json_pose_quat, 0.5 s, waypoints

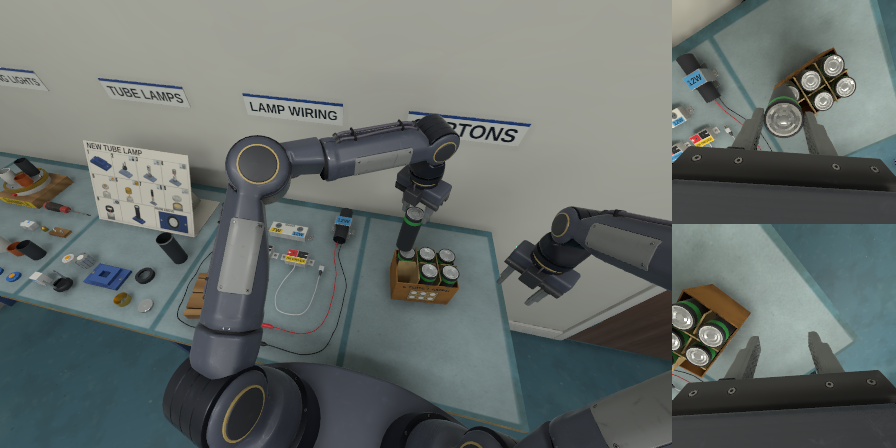R 427 -315 228, 0 0 -100, -59 -80 0, 58. L 538 -61 307, 13 -7 -99, -51 -86 -1, 48. Base. Camera 48 19 800, 62 16 -76, 25 -97 0
{"right": {"position": [0.427, -0.315, 0.228], "rotation": [0.000, 0.950, -0.312, 0.001], "gripper": 0.058}, "left": {"position": [0.538, -0.061, 0.307], "rotation": [0.016, 0.961, -0.265, 0.072], "gripper": 0.048}, "base": [0.000, 0.000, 0.000]}

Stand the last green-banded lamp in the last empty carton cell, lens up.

{"right": {"position": [0.427, -0.315, 0.227], "rotation": [0.000, 0.950, -0.312, 0.002]}, "left": {"position": [0.470, -0.078, 0.299], "rotation": [0.022, 0.948, -0.311, 0.065], "gripper": 0.042}}
